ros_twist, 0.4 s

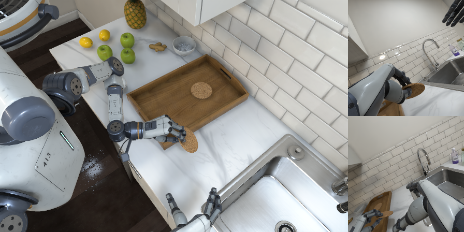R 453 -44 1180, -12 90 -42, 98 18 10, 96, tips 15 -12 123, 21 106 124, 4 106 125, -13 107 122, -28 104 102. L 406 179 1065, 77 8 -64, -61 -20 -76, 1, tips 15 -36 123, 24 -52 125, 6 -53 124, -10 -42 56, -22 -42 51. Camera 426 -228 1837, -6 54 -84, 99 12 0

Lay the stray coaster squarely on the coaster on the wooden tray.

right_twist: {linear: {x: 0.000, y: 0.000, z: 0.000}, angular: {x: 0.00, y: 0.00, z: 0.00}}
right_gripper: {position: 0.096}
right_thumb: {thumb_x: 0.000, thumb_y: 0.000, thumb_z: 0.000}
right_index: {index_x: 0.000, index_y: 0.000, index_z: 0.000}
right_middle: {middle_x: 0.000, middle_y: 0.000, middle_z: 0.000}
right_ring: {ring_x: 0.000, ring_y: 0.000, ring_z: 0.000}
right_little: {little_x: 0.000, little_y: 0.000, little_z: 0.000}
left_twist: {linear: {x: 0.037, y: 0.222, z: 0.011}, angular: {x: -0.20, y: 0.15, z: 0.29}}
left_gripper: {position: 0.000}
left_thumb: {thumb_x: 0.000, thumb_y: 0.000, thumb_z: 0.000}
left_index: {index_x: 0.000, index_y: 0.000, index_z: 0.000}
left_middle: {middle_x: 0.000, middle_y: 0.000, middle_z: 0.000}
left_ring: {ring_x: 0.000, ring_y: 0.000, ring_z: 0.000}
left_little: {little_x: 0.000, little_y: 0.000, little_z: 0.000}
